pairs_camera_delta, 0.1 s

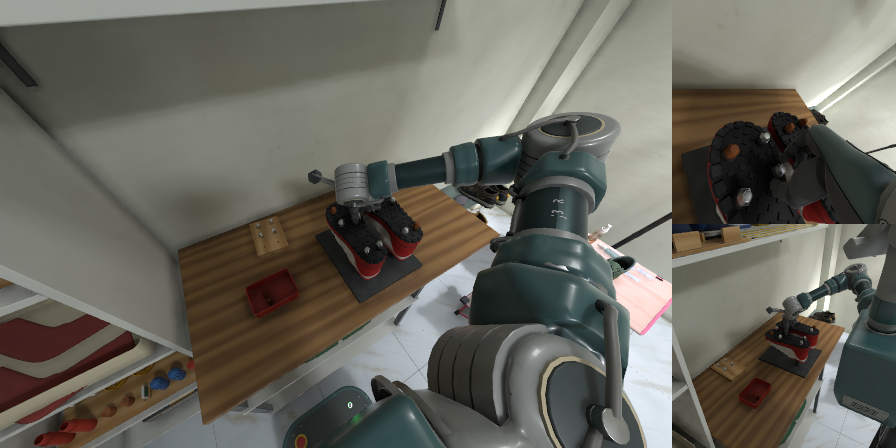R 69 -28 665, 1 65 76, 45 -68 58, 14, tips 15 27 125, 15 68 126, 6 43 74, -10 40 66, -21 39 59. Base. Head -30 49. Camera 677, 0 -65 -76

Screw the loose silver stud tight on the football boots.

position x=-1 y=+0 z=+0 rotation rx=-0.1 ry=-0.7 rz=-0.7 grip=-6 thumb thumb_x=+0 thumb_y=+6 thumb_z=+0 index index_x=+0 index_y=-6 index_z=+0 middle middle_x=+0 middle_y=+0 middle_z=+0 ring ring_x=+0 ring_y=+0 ring_z=+0 little little_x=+0 little_y=+0 little_z=+0 | base forward=+0 left=+0 turn_left=+0.0
